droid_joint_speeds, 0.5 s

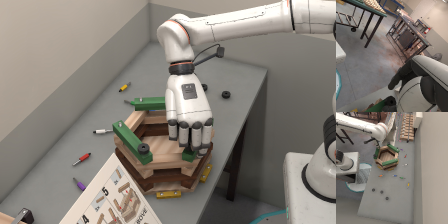R joints 4 6 102 0 111 -156, 467 100 182, -1 6 -100, -35 93 6, 26, tips 17 31 177, 26 95 178, 5 62 105, -14 57 94, -30 55 85. Torso joints 404. Base. Camera 423 879 969, 11 -75 -65, -99 -15 0

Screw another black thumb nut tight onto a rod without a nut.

[-0.01, 0.05, -0.09, -0.07, -0.04, 0.05, 0.86, 0.001, 0.007, 0.000, 0.005, 0.001, 0.001, -0.004, 0.000, 0.000, 0.000, 0.000, 0.000, 0.000, 0.000, 0.000, 0.000, 0.000, 0.000, 0.000]
